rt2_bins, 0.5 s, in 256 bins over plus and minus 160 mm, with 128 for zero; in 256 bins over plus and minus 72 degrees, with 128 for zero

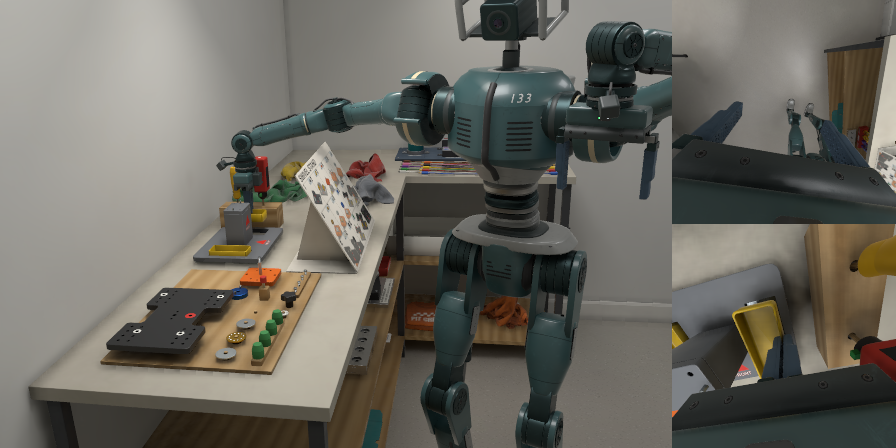R 103 -784 87, 0 0 -100, -91 -42 1, 2. L 476 325 392, 0 0 -100, 0 -100 0, 110. Base. Camera 1488 565 673, -76 -56 -32, -58 81 -4

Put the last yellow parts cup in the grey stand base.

0 128 128 113 128 128 128 255 128 128 128 128 128 128 0 128 128 128
